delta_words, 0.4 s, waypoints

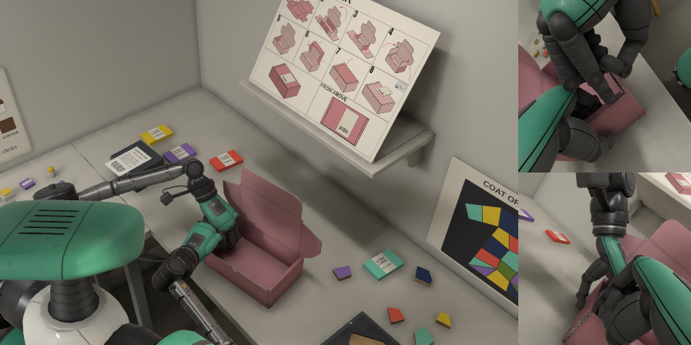R -122 1090 925, 23 84 50, 36 -55 76, 0, tips 21 44 80, 17 46 124, 6 44 74, -10 40 66, -22 39 60. L -100 1143 962, 0 100 1, -70 0 71, 9, tips 14 -37 123, 22 -61 125, 3 -60 126, -12 -62 121, -28 -57 109. Base. Camera 1972, 0 68 74, 100 0 0

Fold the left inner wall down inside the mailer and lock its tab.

R right 1 down 6 near 1 tipnear 1t501500501i503488495m500500500r500500501l500500501 L right 1 up 10 away 1 tipaway 0 open 25t501515501i500486500m500486500r500486501l500485500 B500500500
